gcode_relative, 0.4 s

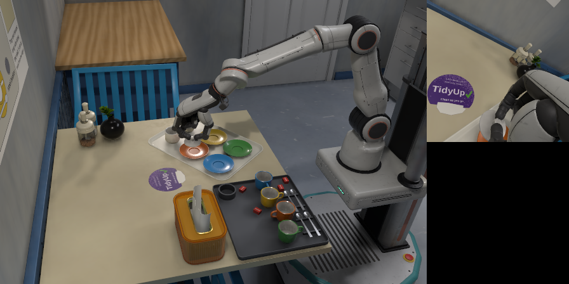R 708 -72 850, -1 0 -100, 91 -42 -1, 0, tips 25 51 155, 26 82 156, 9 64 89, -14 60 80, -31 59 72. Base. Camera 951 1082 1655, -22 -79 -57, -97 25 3

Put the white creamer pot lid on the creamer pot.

G91 G1 X27.3 Y-70.5 Z1.2 A-0.1 B0.0 C14.0 S0.0
